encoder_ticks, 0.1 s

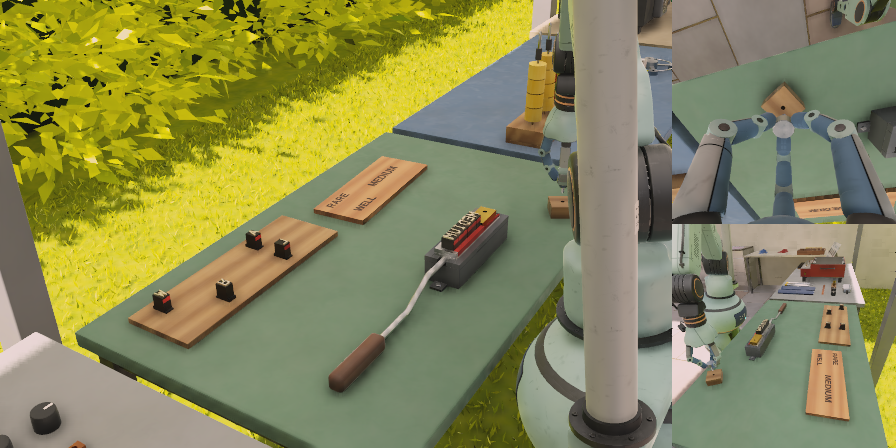R joints 65 37 98 10 39 -118, 203 -487 81, 1 -4 -100, 70 71 -2, 21, tips 0 -19 145, 16 9 145, -16 9 145. Torso joints 282. Base. Camera -230 879 745, 52 -71 -48, -82 -56 -5
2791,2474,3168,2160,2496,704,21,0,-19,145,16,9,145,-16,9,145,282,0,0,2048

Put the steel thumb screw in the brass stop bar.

2780,2377,3287,2208,2372,571,6,0,-11,141,4,3,139,-4,3,139,283,0,0,2048
